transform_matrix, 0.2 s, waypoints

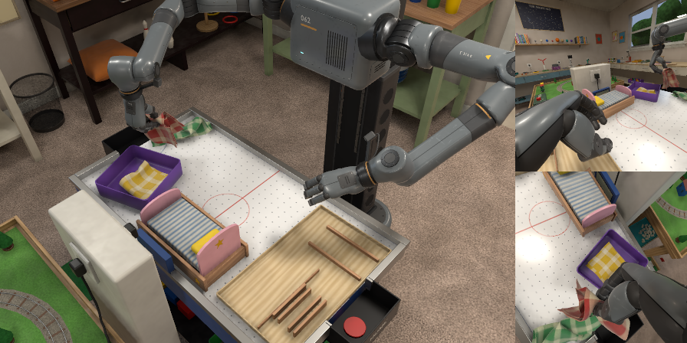R 546 -316 184, -65 -22 -73, 69 24 -68, 0, tips 15 36 124, 24 51 125, 6 53 125, -13 48 121. L 435 232 176, -2 -59 -81, -93 30 -20, 25, tips 17 -26 123, 25 -67 124, 6 -67 124, -14 -67 121. Base. Camera 1137 750 1070, -50 -52 -69, -70 72 -4
right matrix: -0.324 0.692 -0.646 0.546 0.946 0.237 -0.221 -0.316 0.000 -0.682 -0.731 0.184; gripper: 0.000; thumb: 0.015 0.036 0.124; index: 0.024 0.051 0.125; middle: 0.006 0.053 0.125; ring: -0.013 0.048 0.121
left matrix: -0.365 -0.931 -0.018 0.435 -0.748 0.305 -0.590 0.232 0.554 -0.203 -0.807 0.176; gripper: 0.025; thumb: 0.017 -0.026 0.123; index: 0.025 -0.067 0.124; middle: 0.006 -0.067 0.124; ring: -0.014 -0.067 0.121
base: 0.000 0.000 0.000

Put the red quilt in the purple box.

right matrix: -0.324 0.692 -0.646 0.546 0.946 0.236 -0.221 -0.316 0.000 -0.683 -0.731 0.175; thumb: 0.020 0.067 0.111; index: 0.023 0.034 0.117; middle: 0.006 0.043 0.120; ring: -0.013 0.047 0.121
left matrix: -0.364 -0.931 -0.013 0.435 -0.751 0.302 -0.587 0.233 0.551 -0.204 -0.809 0.176; ring: -0.015 -0.068 0.121
